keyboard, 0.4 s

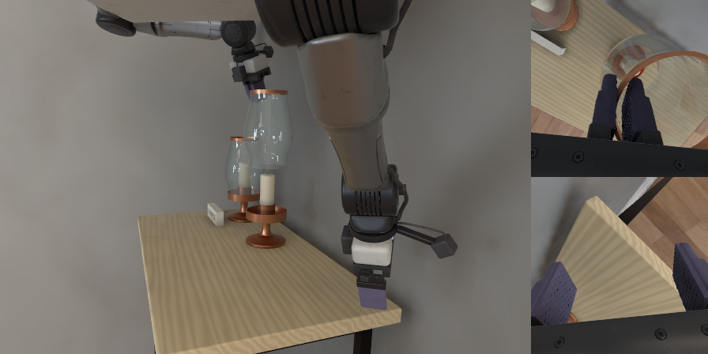R 189 259 585, 22 91 36, -32 41 -85, 94. L -22 -47 1038, 28 92 27, 69 0 -72, 10. Base. Camera 351, 0 16 99, 100 -2 0

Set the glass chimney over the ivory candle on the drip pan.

L> d2 f60 j1 x10
